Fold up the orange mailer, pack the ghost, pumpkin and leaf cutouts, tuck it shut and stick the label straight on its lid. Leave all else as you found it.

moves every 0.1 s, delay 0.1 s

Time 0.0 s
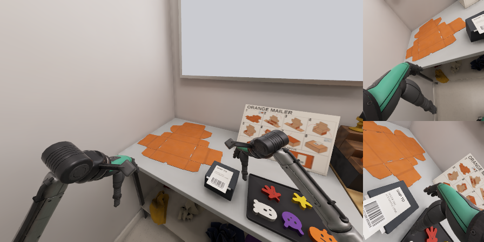C525 R561593342500600500512500599096t515488623i521606624m504606625r487607622l472604602e591588251 L453584314500600500488500401096t515512623i521394624m504394625r487393622l472396602e409597249 E507517

hold
B502501500
B506504500
B513508501
B520512501
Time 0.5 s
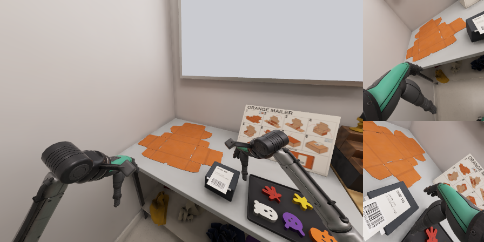C525 R561593342499600501512499599096t515488623i521606624m504606625r487607622l472604602e590588252 L453583315500600501488501401096t515512623i521394624m504394625r487393622l472396602e409597250 E507517

B526516501
B531519501
B535522501
B538523501
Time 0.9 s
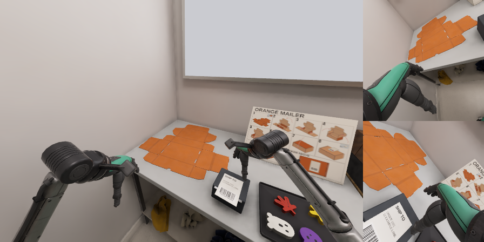C525 R561593342500600501512500599096t515488623i521606624m504606625r487607622l472604602e591588251 L453584314500600500488500401096t515512623i521394624m504394625r487393622l472396602e409597249 E507517

B541525502
B542526502
B542526502
B541525501
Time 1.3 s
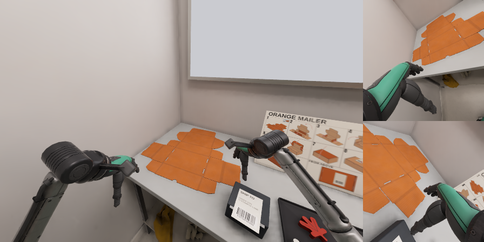C525 R561594342500600500512500599096t515488623i521606624m504606625r487607622l472604602e591588251 L453584314500600500488500401096t515512623i521394624m504394625r487393622l472396602e410597249 E507517

R500499499 B540524502
B536522501
B532520501
B527517501
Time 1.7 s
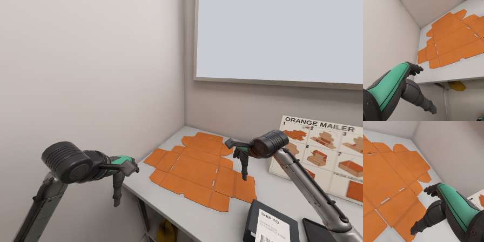C525 R561594342500600500512500599096t515488623i521606624m504606625r487607622l472604602e591588251 L453584314500600500488500401096t515512623i521394624m504394625r487393622l472396602e410597248 E507517

B522513501
B515509501
B509505500
hold
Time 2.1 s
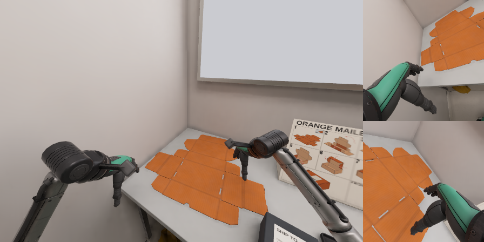C525 R561594342500600500512500599096t515488623i521606624m504606625r487607622l472604602e591588250 L453584314500600500488500401096t515512623i521394624m504394625r487393622l472396602e410597248 E507517

hold
hold
hold
hold
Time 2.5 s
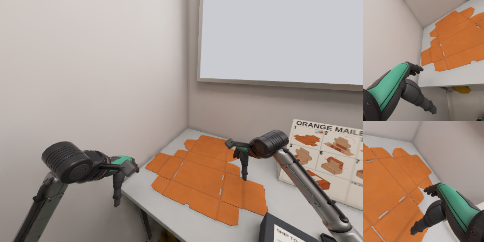C525 R561593342500600500512500599096t515488623i521606624m504606625r487607622l472604602e591588251 L453584314500600500488500401096t515512623i521394624m504394625r487393622l472396602e409597249 E507517

E499501
E488517
E469544
E449572
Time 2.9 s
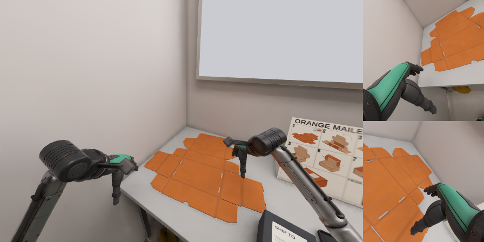C528 R556592345500600500509500600096t515488623i521606624m504606625r487607622l472604602e590586255 L450582313500600500492500400096t515512623i521394624m504394625r487393622l472396602e408596246 E505520

E440585
E447574
hold
hold
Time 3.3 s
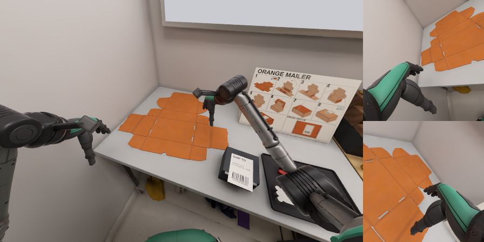C546 R528584358500600500487500599096t515488623i521606624m504606625r487607622l472604602e580579278 L431575304500600500514500401096t515512623i521394624m504394625r487393622l472396602e405588230 E492538

hold
hold
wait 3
Rt502501500i500502499
Rt527518502i501506497m500506499r500502499
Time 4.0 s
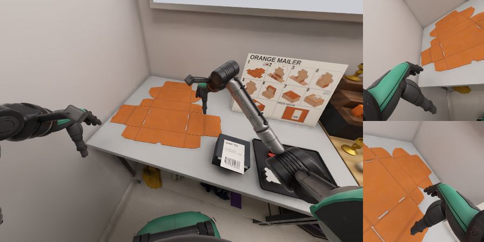C548 R526584359500600500485500599096t515488623i521606624m504606625r487607622l472604602e579578280 L430574303500600500516500401096t515512623i521394624m504394625r487393622l472396602e405587229 E491540

Rt554548492i503523487m500519496r499511496l498503498
Rt557576473i505533478m500534487r497525488l495508495
Rt526589455i505533474m500534484r496529483l491514489
Rt490573458i503522480m501527482r497520487l490516486
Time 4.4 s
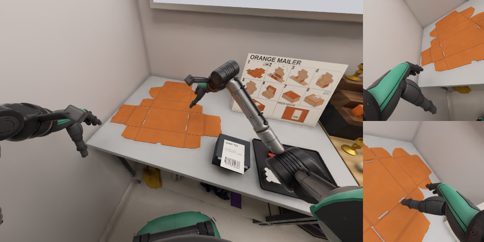C548 R526584359500600500485500599061t579560601i525633608m504639615r485630611l467611598e579578280 L430574303500600500516500401096t515512623i521394624m504394625r487393622l472396602e405587229 E491540

Rt478543474i501509490r498510492l493510490
Rt488516489i501505495m500506493r499508492
Rt491506498i501503496m500502497l499502497
R503501500499497500500l500500499 L501502508500501501500e494495504
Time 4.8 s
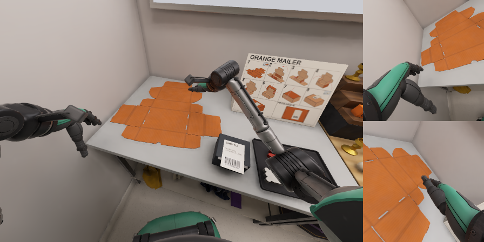C548 R526584359500600500485500599031t560602574i527643598m504653603r483643599l461620589e579578280 L430574303500600500516500401096t515512623i521394624m504394625r487393622l472396602e405587229 E491540

R512506499498491499500t495502500i500501498 L502508528498505502500e486486515
R520510499497486498500i500499500l499504495 L502513547497507504500
R524511500497483498500 L502516555496508505500
R524511500497482498500 L504516556497509505500
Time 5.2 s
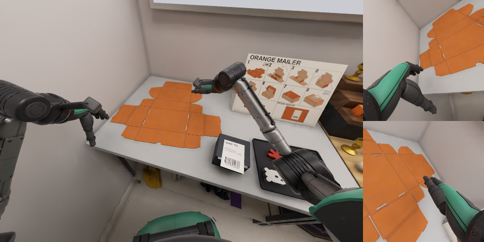C547 R532587359502600497468504595029t555604575i527643597m504653602r483644598l461620589e585577277 L430579319495600496508496400096t515512623i521394624m504394625r487393622l472396602e402582239 E491540

R524511499497482498500 L503516556497509504500
R523512499497483498500 L503516556498509504500
R523511499497483498500 L503516556498509505500
R522511499496483498500 L504515556498509505500
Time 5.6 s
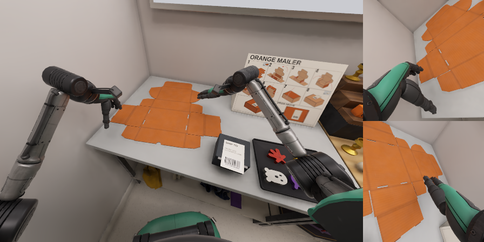C547 R542592358506600494445509583029t555604575i527643596m504653602r483644598l461621588e591575275 L431585342488599491496491401096t515512623i521394624m504394625r487393622l472396602e407577254 E491540

R523511499496483498500 L503515556498508505500
R523511499496483498500 L503516556498508505500
R523511499497482498500 L503516556498509505500
R521510499497484498500 L503514552498509504500
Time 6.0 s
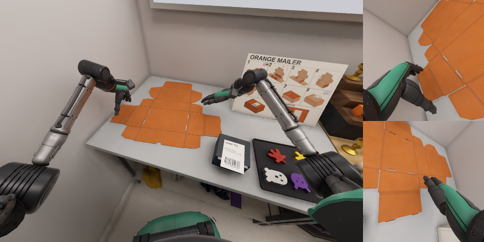C548 R552596358511599491427514567029t555604575i527643596m504653602r483644598l461621588e595572275 L431592365481597488485485402096t515512623i521394624m504394625r487393622l472396602e417568270 E491540

R517508499497487498500 L502511541499507504500
R511505498498491499500 L502507528500504503500
R505502499 L501503514
L501500504501501500500
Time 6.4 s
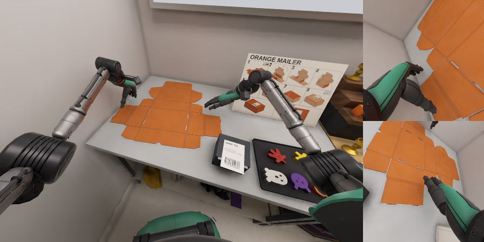C548 R557599357514599490419517556029t555604575i527643596m504653602r483644598l461621588e596571275 L432595377476596487479482404096t515512623i521394624m504394625r487393622l472396602e425559279 E491540

hold
hold
R500516498 L501515501
R500530497500500499500 L502529501
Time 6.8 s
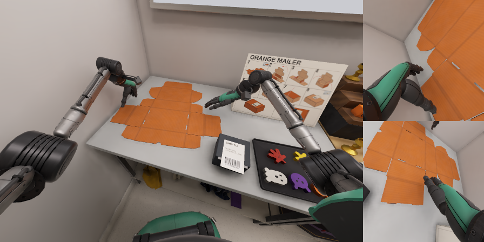C547 R557601358514599490419517556029t555604575i527643596m504653602r483644598l461621588e596571275 L432597378476596488479483404096t515512623i521394624m504394625r487393622l472396602e425560278 E491540

R500530497 L502530500
R500518499 L501518500
R500510499 L500510500
R500506499 L500506500
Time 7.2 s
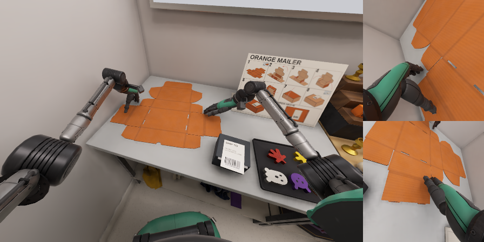C548 R557610357515598490419518556029t555604575i527643596m504653602r483644598l461621588e596574272 L432606378476596488479483404096t515512623i521394624m504394625r487393622l472396602e426562277 E491540

R500503500 L501503500
hold
hold
Rm500499501
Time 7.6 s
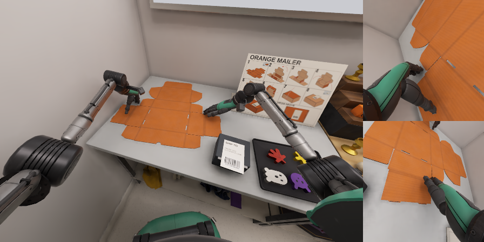C547 R557611357515598490419517556029t555604575i527643596m505654601r483644598l461621588e595574272 L432607378476596488479483404096t515512623i521394624m504394625r487393622l472396602e427562278 E491540

R500501499
R498501497 L499502498500501501500
R497502496499500500500m500499502 L498503497
L499503497
hold
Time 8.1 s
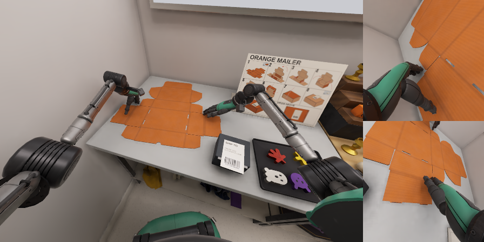C547 R556611356514599490419517556030t555604575i527643596m502654601r483644598l461621588e596574271 L432608377475596489478483404096t515512623i521394624m504393625r487393622l472396602e426563277 E491540

Rl500499500
Rm503499502
R498501499 L499501499
R495501497m504499501l499504495 L498502494
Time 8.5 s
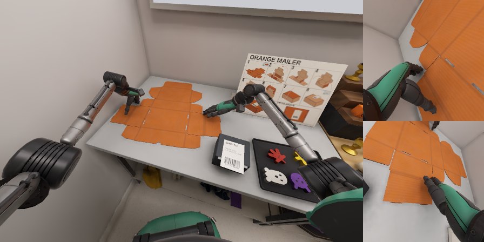C547 R556611356514599490419517556030t555604575i527643596m503654601r483644598l461618591e596575271 L432608377475596489478483404096t515512623i521394624m504393625r487393622l472396602e426564277 E491540

R491501494 L497502487
R491501493 L495502483i500501501m501502501
R493501493 L494502481
R494501494m503497503 L493502476499501500500
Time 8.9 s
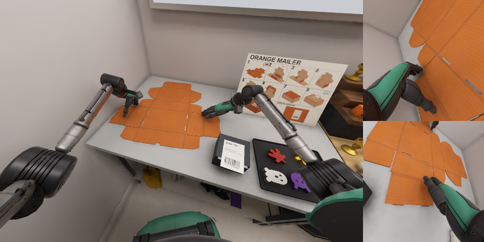C547 R553611354514599490419517556030t555604575i527643596m504655600r483644598l461621588e596575270 L430608371475596490478484404096t515512623i521394624m504392625r487393622l472396602e421568272 E491540

R494501494 L492502471498502499500
R493500493m504496504 L490502467498502499500i501500500
R492500492 L489503465498502500500m500503500
R491501492 L489503465498503500500
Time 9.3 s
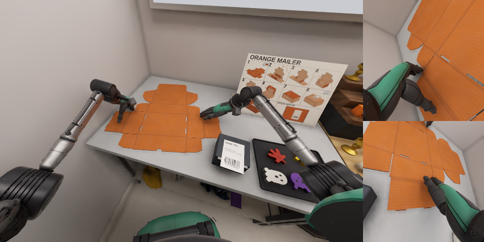C547 R551611351514599490419517556029t555604575i527643596m505653602r483644598l461621588e596576269 L427608359475596491475484404096t515512623i521396625m504393625r487393622l472396602e413575261 E491540

R491501492m503497504 L489502465498503500500i501499500
R490501492m502497504 L489502465498502500500
R489501492 L489502465498502500500
R489502492 L490502465498502500500
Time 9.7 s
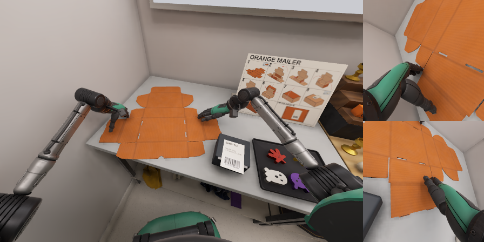C547 R547611348514599490419517556029t555604575i527643596m505653603r483644598l461621588e596577268 L423608345475596491472484405096t515512623i521393624m504395625r487393622l472396602e404579249 E491540

R488502491m502498502 L490502465498503500500
R488501491 L491502466m501500501
R488501492499499499500 L491502468498502500500i500502501
R490501493 L493502472498502500500
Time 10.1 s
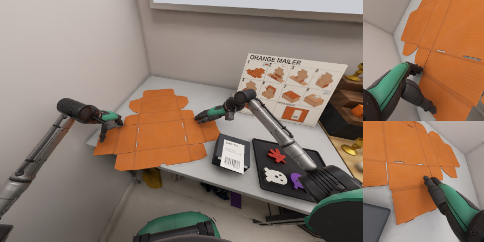C547 R542611345514599490419517556029t555604575i527643596m504653603r483644598l461621588e596578267 L419608332474596492469484406096t515512623i521393624m504393625r487393622l472396602e398579236 E491540

R492501495 L494503478i500502501e487495481
R495501497 L497503487
Rm502499501 Lm501503500
Lm501504501
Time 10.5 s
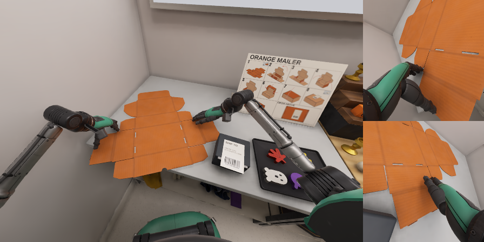C548 R540611344514599490419517556029t555604575i527643596m505653603r483644598l461621588e595579266 L418608326474596493468484407096t515512623i521394624m504392625r487393622l472396602e394578231 E491540

hold
R499501499 L499503497m501504501
R496501497 L498503488
R493501494m502499501 L497503477
R491501493 L496503470
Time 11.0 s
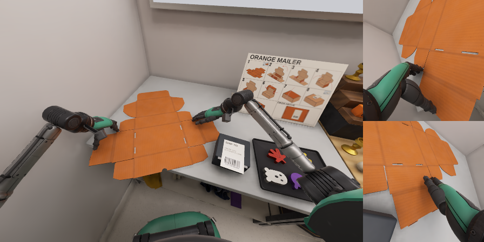C548 R539611343514599490419517556029t555604575i527643596m505653602r483644598l461621588e595579266 L417607323474596493468484407096t515512623i521394624m504393625r487393622l472396602e392577226 E491540

R490501493 L497503469
R492501494 L497503475
R494500496 L498502482
R497500498 L499502489
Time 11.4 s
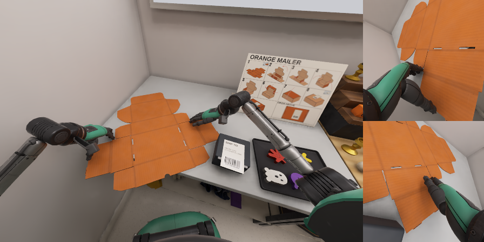C547 R536611340514599490419517556029t555604575i527643596m505654602r483644598l461621588e594580266 L416608313474596493468485407096t515512623i521394624m504394625r487393622l472396602e389574217 E491540

hold
hold
hold
R499488506500498501500m501499502 L501489497498501500500
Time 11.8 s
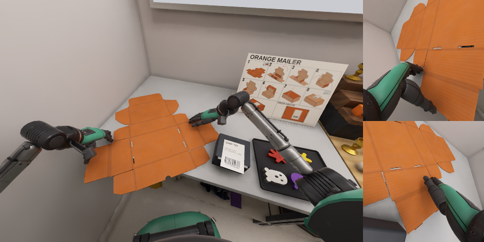C548 R536611340514598490419517556029t555604575i527643596m505653602r483644598l461621588e594580266 L417607311474596493468484407096t515512623i521394624m504394625r487393622l472396602e388574216 E491540

R499476514501495502500 L505477494498502500500m500503500
R499476526501492503500m499500500 L513473489500505501500m499500500
R499485532501489504500 L520479483500507501500i500499500m499498500
R499492530501490505500 L519485483500506501500m500497500
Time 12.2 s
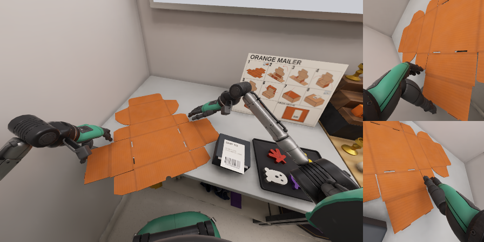C548 R535603349511599492413513547029t555604575i527643596m505652603r483644598l461621588e591576274 L422599306473596493462483409096t515512623i521395624m504396626r487393622l472396602e387571217 E491540

R499494522502493504500m499501499 L514490488500504501500
R499497512501496502500 L508496493500503500500
hold
hold
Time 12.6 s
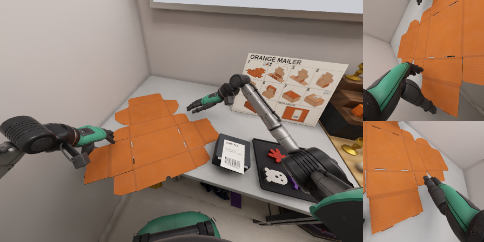C548 R535601355508600494409509541029t555604575i527643596m504654602r483644598l461621588e588575278 L425596303472596495458483411096t515512623i521396625m504394626r487393622l472396602e386570216 E491540

L500499500
hold
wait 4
R501500500 L501500500
R502500499500501500500 L502499501 B500500502
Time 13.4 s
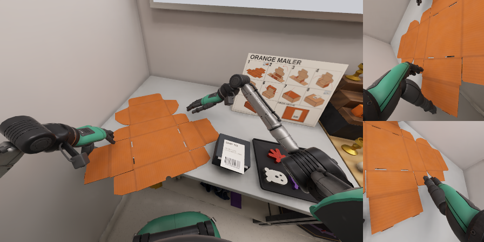C548 R535601355508600494409509541029t555604575i527643596m504654602r483644598l461621588e588575278 L425596303472596495458483411096t515512623i521396625m504394626r487393622l472396602e386571216 E491540

R504500499 L503499502 B500500504
R506500499500501500500 L503500503500501500500 B500499506
R507500498500502500500 L504500504500502500500 B500499508
R509500497 L506500505500502500500 B499499510
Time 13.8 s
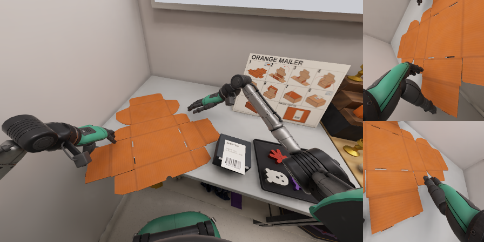C548 R537602355508600494410509542029t555604575i527643596m504654602r483644598l461621588e589575277 L427596304472596495457483411096t515512623i521396625m504394626r487393622l472396602e387571217 E491540

R511499497500502500500 L507500506500502500500 B499499512
R513499497500503500500 L507500507500503500500 B500499514
R514500496500503500500 L509499507500503500500 B500499515
R515500496500503500500 L510500509500504500500 B500499517
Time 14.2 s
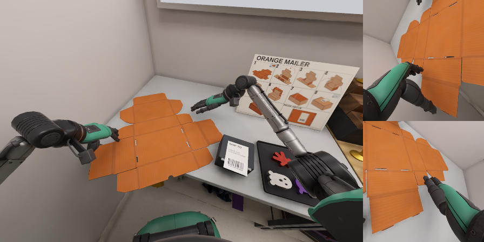C547 R541601354507600494412509546029t555604575i527643596m504654602r483644598l461621588e592575275 L429596307472596496454483413096t515512623i521396625m504394626r487393622l472396602e388573222 E491540

R517500495500504500500 L511499509501504500500 B500499518
R518500494500504500500 L512499509501504500500 B500499520
R519500493500504500500 L513500509500504500500 B499498521
R519500493500504500500 L513500510500504500500 B499498523
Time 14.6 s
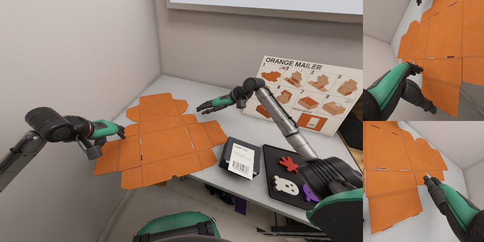C548 R548602351507600494414509550029t555604575i527643596m504654602r483644598l461621588e597574270 L434596310471596498449483415096t515512623i521396625m504394626r487393622l472396602e391575227 E491540

R521500492500505500500 L514499510500504500500 B499498523
R521500492500505500500 L515499510500505500500 B500498524
R521499491500505499500 L515500510500505500500 B500498525
R521500491499505500500 L515500510500505500500 B500498525
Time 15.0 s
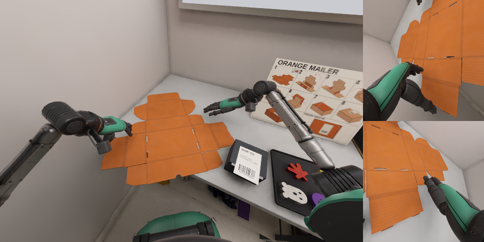C548 R556601348506600494418509556029t555604575i527643596m504654602r483644598l461621588e602573265 L440596315471596499444482419096t515512623i521396625m504394626r487393622l472396602e394577233 E491540

R521500490499505500500 L516500511500505499500 B499499525
R522500489500505500500 L516499510501505500500 B499498525
R521500489500505500500 L517499509501505500500 B499498526
R521500489500505500500 L517499508500505500500 B500498525
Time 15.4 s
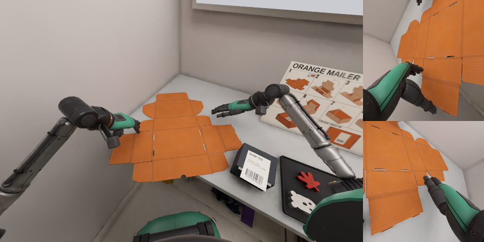C548 R565601344506600493422509562029t555604575i527643596m504654602r483644598l461621588e608572257 L446596319471596501439483423096t515512623i521396625m504394626r487393622l472396602e399578239 E491540

R521500490499504500500 L517500509500505500500 B500499525
R520500490499504499500 L515500509500504500500 B500498524
R518500489500505499500 L514500508500504499500 B499498524
R518499488500505500500 L515499506501504499500 B499498522
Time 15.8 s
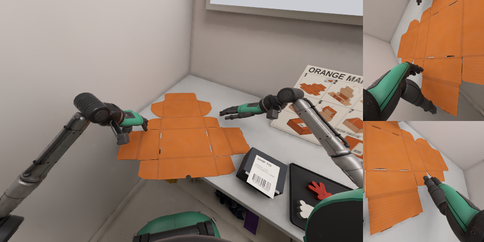C548 R573602340506600492426509567029t555604575i527643596m504654602r483644598l461621588e612570250 L453596323471596503434482427096t515512623i521396625m504394626r487393622l472396602e403579245 E491540

R518499488500504500500 L515499505501504500500 B500499521
R515500489500503500500 L514499505500504500500 B500499520
R514501491499504500500 L513500506500504500500 B500499519
R513500492499504500500 L511500506500504500500 B499498517
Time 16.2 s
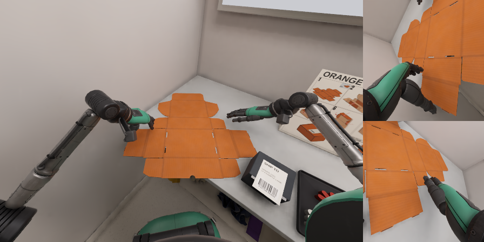C548 R580602335505600493430509571029t555604575i527643596m504654602r483644598l461621588e613570244 L459596325472596505429483431096t515512623i521396625m504394626r487393622l472396602e406579249 E491540

R512499492500503499500 L511499504500503500500 B500498516
R511500492500502499500 L510499503500503500500 B500499514
R509500493500502500500 L508500503 B500500512
R507500494500502500500 L506501503500502500500 B499500510
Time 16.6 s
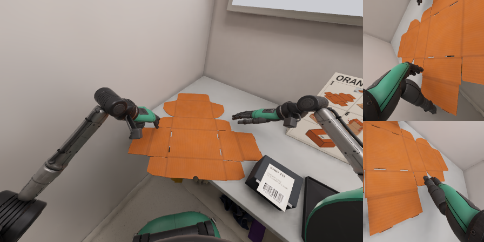C548 R585602332505600492433509574029t555604575i527643596m504654602r483644598l461621588e614570239 L463596327472596506426482435096t515512623i521396625m504394626r487393622l472396602e408579252 E491540

R505499495500502500500 L505500502 B500499508
R505499496 L505499501501501500500 B500499506
R503500498 B500499504
L502500500500501500500
